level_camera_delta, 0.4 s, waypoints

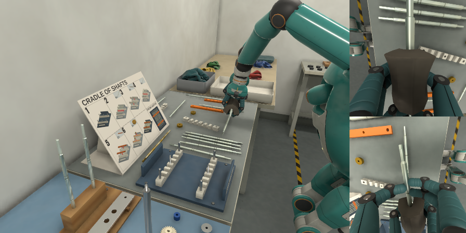R 295 426 1063, -13 99 3, 92 13 -37, 3, tips 0 -11 129, 12 8 130, -12 10 130. L 273 454 990, -11 99 3, -92 -11 36, 9, tips 0 15 146, 12 -12 147, -12 -11 147. Base. Camera 554, 0 43 90, 100 -1 0

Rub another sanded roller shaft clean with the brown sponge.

R498499499498501496497t500516490i500486491m500482486 L492499481500500500491t500496499i500503499m500502499 B500500500
